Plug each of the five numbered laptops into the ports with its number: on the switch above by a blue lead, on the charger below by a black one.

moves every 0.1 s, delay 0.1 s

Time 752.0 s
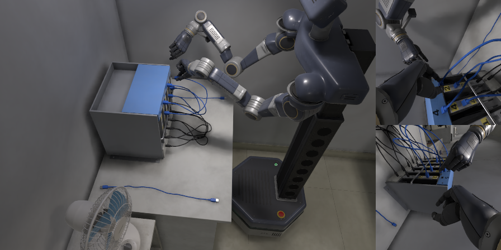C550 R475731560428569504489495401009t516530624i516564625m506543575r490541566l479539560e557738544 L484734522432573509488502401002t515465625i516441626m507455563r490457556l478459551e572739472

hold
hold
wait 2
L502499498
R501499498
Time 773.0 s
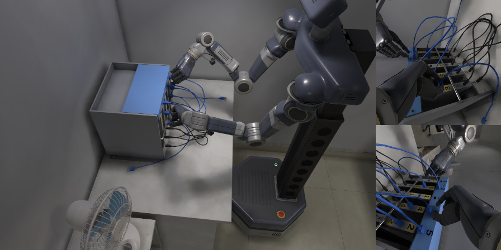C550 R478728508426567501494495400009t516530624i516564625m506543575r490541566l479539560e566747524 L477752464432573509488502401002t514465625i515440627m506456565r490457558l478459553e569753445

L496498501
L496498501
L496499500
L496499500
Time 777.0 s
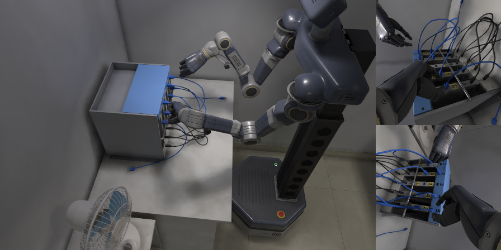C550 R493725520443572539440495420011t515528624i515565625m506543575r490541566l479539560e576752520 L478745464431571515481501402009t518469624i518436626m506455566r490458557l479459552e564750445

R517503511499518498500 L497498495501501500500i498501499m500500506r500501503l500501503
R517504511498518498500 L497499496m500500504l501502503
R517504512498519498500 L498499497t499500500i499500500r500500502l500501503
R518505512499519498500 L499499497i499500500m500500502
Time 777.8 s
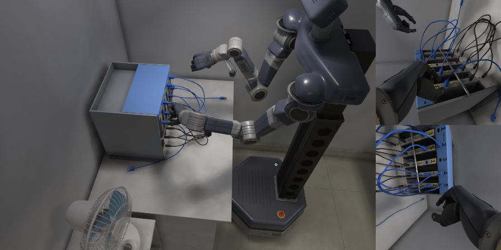C550 R508730531473577558408495462011t515528624i515565625m506543575r490541566l479539560e583755519 L476744460431571516480502402009t515470624i515436625m507457574r490459564l478461559e562749445

R518508514498518499500 L500499498r500501501
R519508514498518499500 L500499497r500501501
R519509515498518499500 L501499497
R518510515498518499500 L501499497
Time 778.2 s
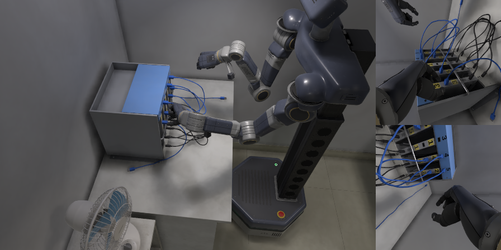C550 R517733537490579560401496489011t515528624i515565625m506543575r490541566l479539560e587756519 L475744459431571516480502402009t515470624i515436625m507457574r490460566l478461559e561749444

R518511515498518500500 L500499497501500500500
R518511515498518500500 L500499497
R518512515498518500500 L501499498
R517513515498518500500 L501499498
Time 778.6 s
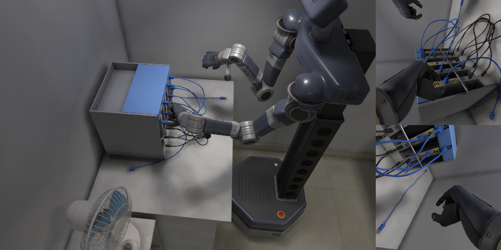C550 R525738544507581558402496518011t515528624i515565625m506543575r490541566l479539560e591758521 L475743458431570517480503402009t515470624i515436625m507457574r490460566l478461559e560749444

R516514515499518500500 L501500497
R515514515499518500500 L500500497
R515515515499518500500 L500500497
R514516515499518500500 L500500497
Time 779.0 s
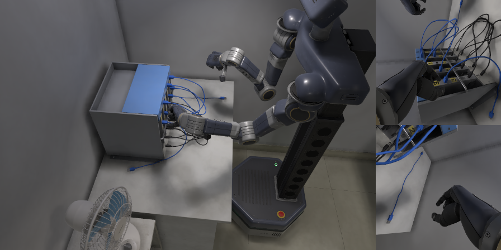C550 R533745550522583551410497544011t515528624i515565625m506543575r490541566l479539560e595759523 L475744457431570517480503402009t515470624i515436625m507457574r490460566l478461559e560748444

R513517514499518500500 L501500497
R512517513499519501500 L501500497501500501500
R512518512500519501500 L500500497
R511519511500518500500 L500500497
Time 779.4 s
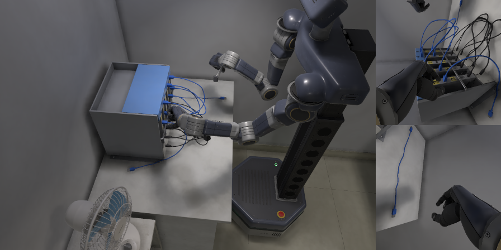C550 R540753557537584540429497571011t515528624i515565625m506543575r490541566l479539560e599760525 L475744455431570517480504402009t515470624i515436625m507457574r490460566l478461559e560749443

R510519510500518500500 L500500498
R509519509500518500500 L500500498
R507520507500518499500 L500500497
R506521506499518499500e495499490 L500501497
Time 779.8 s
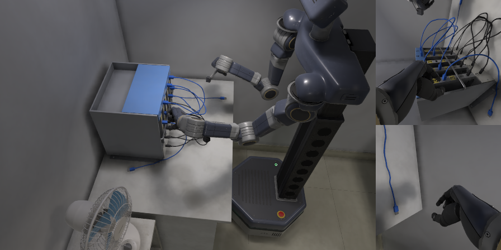C550 R544762561547584528452497588011t515528624i515565625m506543575r490541566l479539560e599760525 L474744454431570517480504402009t515470624i515436625m507457574r490460566l478461559e559748443

R506521504500518500500e494498484 L500501498
R505521501500518500500e492497483 L500501498
R504521499500518499500e489495482 L500501498
R504521498500517499500e488494482 L500501498
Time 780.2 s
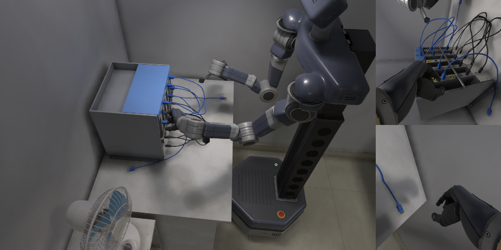C550 R546771562553584515475498597011t515528624i515565625m506543575r490541566l479539560e597759520 L474745454431570517479504402009t515470624i515436625m507457574r490460566l478461559e559749442

R503519497500516499500e487494483 L500502498
R502516495500514499500e487494485 L500502498
R502512495500510499500e490495489 L500501499501499501500
R502508496500507499500e493496492 L500501499
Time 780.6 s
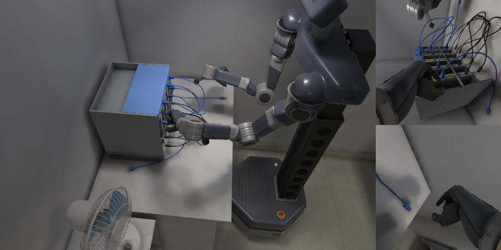C550 R547780560557582502500498600011t515528624i515565625m506543575r490541566l479539560e592756512 L473746453431570517480504402009t515470624i515436625m507457574r490460566l478461559e559748442

R501504497e495498495 L500501499500500500500
L500501499
L500501499
L499502499
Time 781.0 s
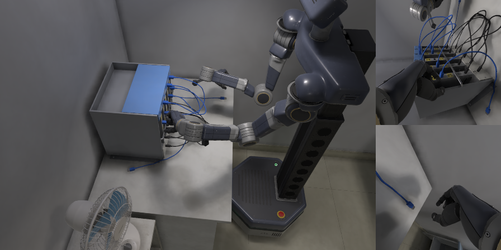C550 R548782558557582498506498600011t515528624i515565625m506543575r490541566l479539560e590756510 L473747452430569517480504402009t515470624i515436625m507457574r490460566l478461559e559749442

hold
L500500500
L500500500
hold
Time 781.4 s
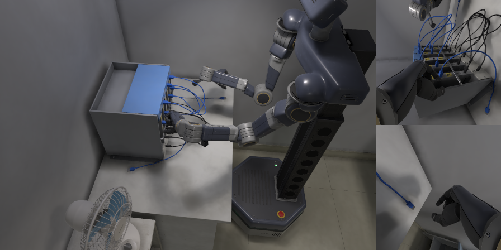C550 R547782559557582498506498600011t515528624i515565625m506543575r490541566l479539560e590756510 L472747452430569517480504402009t515470624i515436625m507457574r490460566l478461559e559749442

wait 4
L501500500
hold
hold
hold
R497519501500500495500e490494491
R493538502500499489500e479488484
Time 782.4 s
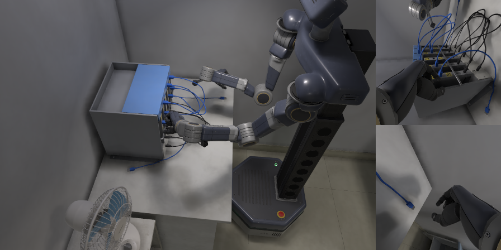C550 R547783559558581498506498600011t515528624i515565625m506543575r490541566l479539560e590756510 L472748452430569517480504402009t515470624i515436625m507457574r490460566l478461559e559749442

R492543500499499487500e475488490
R493541499499499489500e475490500
R496534500500499494500
R499525500500499498500
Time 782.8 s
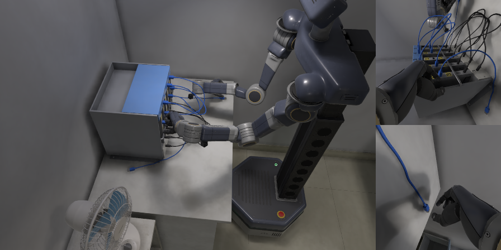C550 R544801559572569498504498600011t515528624i515565625m506543575r490541566l479539560e580751507 L472748452430570517480504402009t515470624i515436625m507457574r490460566l478461559e559749442

R501516500
R501510500500500500500
R500505500
hold
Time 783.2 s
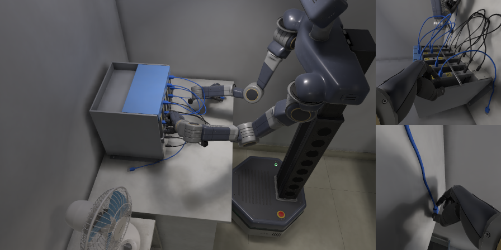C550 R544808559573568499504498600011t513528624i515565625m506543575r490541566l479539560e577750508 L472748452430569517480504402009t515470624i515436625m507457574r490460566l478461559e559749442

Rt502500500
Rt502504500i500495500
Rt502505500i501495500
Ri501494500
R501502500t501505500i501492499
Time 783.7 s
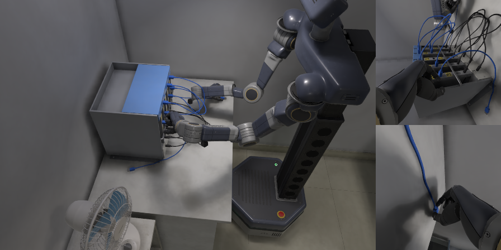C550 R544808559573568499504497600008t514531624i515564626m506543574r490541566l479539560e577750508 L472748452430569517480504402009t515470624i515436625m507457574r490460566l478461559e559749442

Rt501505500i501492499
Ri501491499
Rt501505500i501490499
Rt501500500
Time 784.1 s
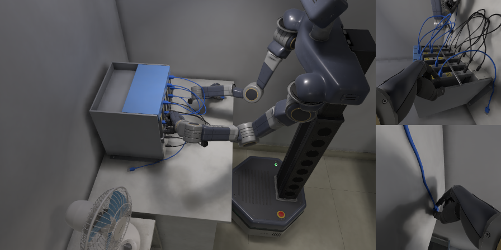C550 R544807559573568499504497600003t514535625i515562627m506543575r490541566l479539560e577750508 L472748452430569517480504402009t515470624i515436625m507457574r490460566l478461559e559749442

Rt502506498i502489496m500500499r500500499l500500499
Rt502511496i503485494m500500497r500500497l501500498
Rt502516495i503481493l501500497
R502502499t502514495m500500497r500500497
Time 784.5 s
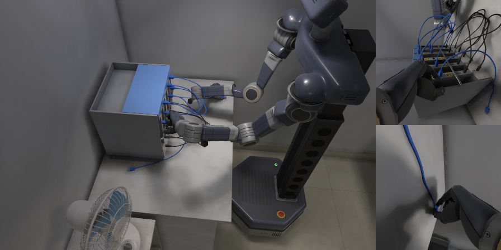C550 R544807559573568499504497600001t514536624i515561626m506544573r490541564l479539558e577750508 L472748452430569517480504402009t515470624i515436625m507457574r490460566l478461559e559749442

R502501499m500500497r500500497l501500497
R502498499m500500497r500500497
R502494499m500500497r500500497l500501498
R501488500t502512496i503485494m500500497r500500497l500500498
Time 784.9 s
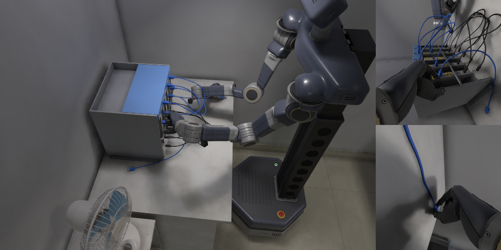C550 R544807559573568499504498600001t514536624i515559626m507544569r490540561l479539555e577750508 L472748452430569517480504402009t515470624i515436625m507457574r490460566l478461559e559749442

R501484500t501508498i502490497m500500497l500500498
R501489499t501506498i501492497m500500497r500501498l500501498
R501496500t501508498l500501499
Rm500501499l500501500
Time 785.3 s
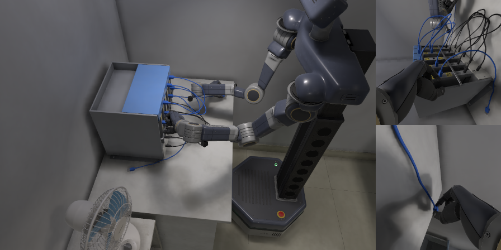C550 R544802559573568499504498600002t514534624i516559626m507544566r490541558l479540552e578750508 L472748452430569517480504402009t515470624i515436625m507457574r490460566l478461559e559749442

Ri501492498r499501500l500501500
R502499500500499500500
R504493501500496499500 L502498500
R506486502500492497500 L503498499
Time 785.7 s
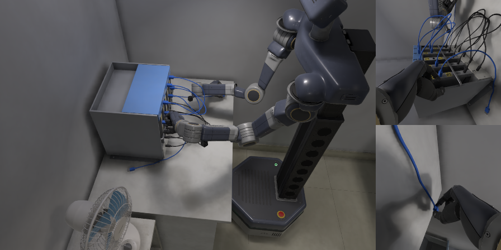C550 R545801559573568501501498600002t514535624i515560626m507545565r490542558l478541552e580751507 L472747452430569517480504402009t515470624i515436625m507457574r490460566l478461559e559749442

R509480502500487496500 L503497498
R510475502500484495500 L504496497500501499500
R509472500501483495500 L504495496
R508472498501483496500 L504496496500501499500
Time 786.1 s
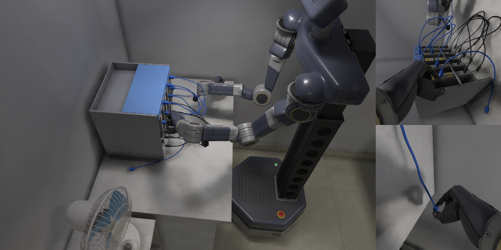C550 R548790561576563518478498598002t514535624i515560626m507545565r490542558l478541552e592756509 L473746451431570518479505402009t515470624i515436625m507457574r490460566l478461559e558748441

R506472497501482496500e526508509 L505496496500501499500
R504472495501482497500 L505496496500501499500
R503472493501483498500 L504495496500501498500
R502473491501482499500 L505494496500502498500
